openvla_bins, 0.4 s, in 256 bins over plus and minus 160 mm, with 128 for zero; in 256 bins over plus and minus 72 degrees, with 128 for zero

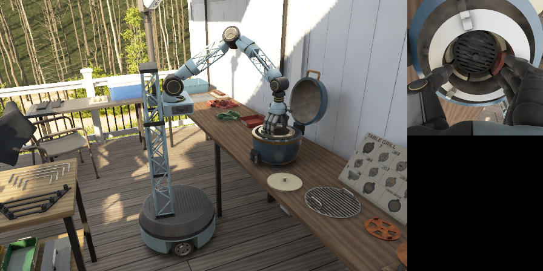R 457 -42 1811, 5 93 37, -82 25 -52, 110, tips 0 -62 175, 30 71 178, 0 71 178, -30 71 178. Base. Camera 894, -5 -92 -38

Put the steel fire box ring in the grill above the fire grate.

131 157 143 128 128 128 246 128 128 128 128 128 128 128 128 128 128 128 128 128 128 128
